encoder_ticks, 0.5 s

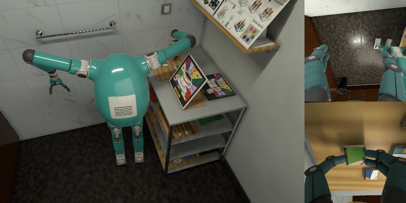R joints 85 93 -88 90 -78 71 5, 452 -495 907, 1 -1 -100, -99 -14 -1, 41, tips 0 -30 130, 12 28 131, -12 28 131. L joints 40 118 -78 121 -87 36 -74, 223 520 811, 0 0 -100, 0 -100 0, 126, tips 0 75 145, 12 -74 147, -12 -74 147. Torso joints 467. Base. Camera -1231 -33 2109, 68 -11 -72, -15 -99 1
3016,3102,1045,3068,1162,2853,2109,41,0,-30,130,12,28,131,-12,28,131,2500,3386,1163,3425,1054,2458,1210,126,0,75,145,12,-74,147,-12,-74,147,467,0,0,2048

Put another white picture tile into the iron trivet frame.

2932,3290,1032,3115,1220,2808,1935,26,0,-21,127,12,21,129,-12,21,129,2500,3385,1163,3424,1054,2458,1209,126,0,75,145,12,-74,147,-12,-74,147,467,0,0,2048
